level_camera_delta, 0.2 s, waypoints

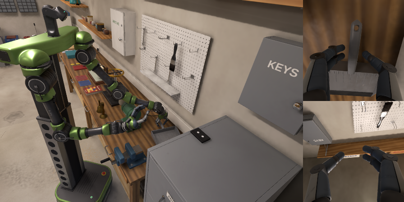R 2 674 910, 67 -62 42, -53 0 85, 44, tips 0 -31 146, 12 30 147, -12 30 147. L 164 1101 1275, -4 100 7, 93 1 36, 42, tips 0 30 145, 12 -29 147, -12 -28 147. Camera 1151, 4 55 83, 100 -6 0

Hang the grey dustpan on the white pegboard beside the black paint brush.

R500500500500500500501t500500500i500500500m500500500 L500501500500500500499t500498500i500502500m500502500
